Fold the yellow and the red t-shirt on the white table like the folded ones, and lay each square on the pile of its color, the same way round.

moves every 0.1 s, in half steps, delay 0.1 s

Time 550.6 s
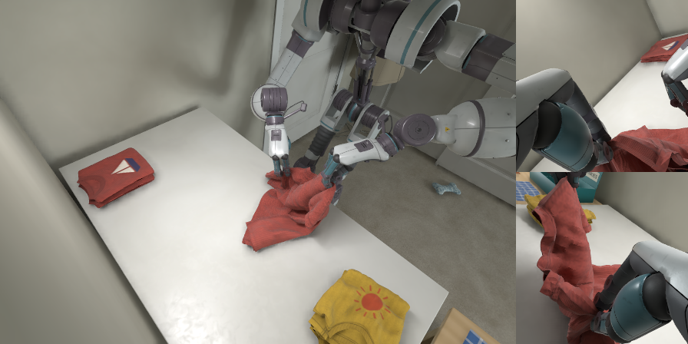C548 R532682418524596488482492402000t522548654i532564655m506561654e519694547 L559652379470595492592531524000t521453653i526436655m506439654e710584378

R495494502499502502500 L494496499
R489488504498502504500 L489494499497498501500
R486484506500502504500 L485494499
R479476505499504506500 L478490500497496501500
R474472507496506507500 L470486497496496500500
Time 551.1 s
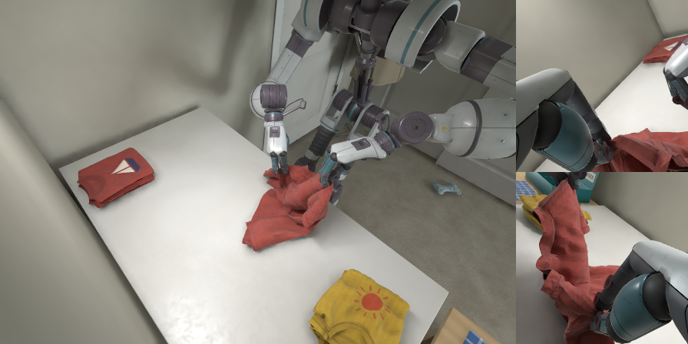C548 R530680418522597487481491402000t522548654i532564655m506561654e517693547 L556651379470595491592532524000t521453653i526436655m506439654e709587377

R469466509495506511500e489494499 L466482497493496501500
R462460508496508513500 L461480498492496503500e464554482
R457452510496508513500 L454476498492494503500
R453450510495510515500 L449474495492494503500
R449448508495510515500 L447472494490494502500
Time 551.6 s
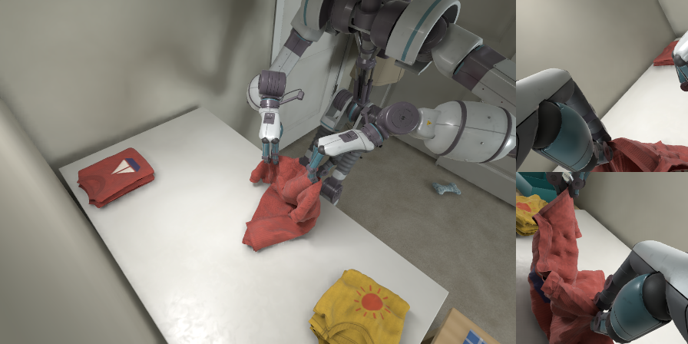C548 R519669421510598482475484404000t522548654i532564655m506561654e513691546 L545646378469594484590534527000t521453653i526436655m506439654e700602373

R448446506494510517500 L447470494490494502500
R450444507494510517500 L450468493490492502500
R449444504494510517500 L451468491490492502500
R450446502494510517500 L452466490489494504500
R449446499494512517500 L455466487491494505500
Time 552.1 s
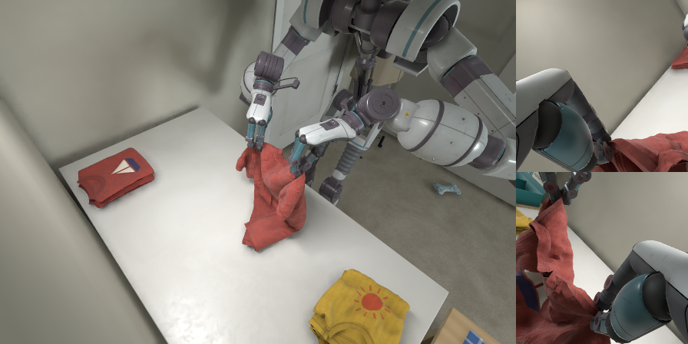C548 R505654422493597476469475408000t522548654i532564655m506561653e504686543 L531637376469591474588538529000t521453653i526436655m506439654e683618368

R452446499494512517500 L458464486493496505500
R453444497494510517500 L458462486495496506500
R453446497494510517500 L459460484494496508500e453510490
R452448494494510517500 L461458485494498508500e458506490
R453446492493510514500 L463456484494498508500e458506490
